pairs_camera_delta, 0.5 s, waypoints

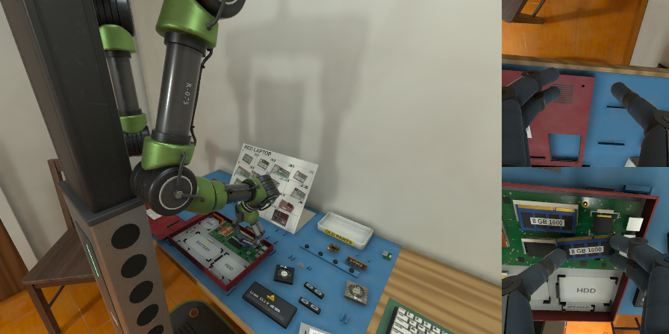R -13 263 858, 1 92 39, 85 20 -50, 48, tips 0 -30 145, 12 35 146, -12 35 146. L -487 34 1247, 0 91 41, 67 -31 68, 57, tips 0 38 146, 12 -37 147, -12 -36 147. Base. Camera 652, 0 -91 -41

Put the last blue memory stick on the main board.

R: position x=-46 y=+2 z=+18 rotation rx=+1.3 ry=+8.6 rz=+4.3 grip=-15 thumb thumb_x=+0 thumb_y=+6 thumb_z=-1 index index_x=+0 index_y=-4 index_z=-1 middle middle_x=+0 middle_y=-4 middle_z=-1 | L: position x=+0 y=+0 z=+0 grip=-1 thumb thumb_x=+0 thumb_y=+0 thumb_z=+0 index index_x=+0 index_y=+0 index_z=-1 middle middle_x=+0 middle_y=+0 middle_z=+0 | base forward=+0 left=+0 turn_left=+0.0
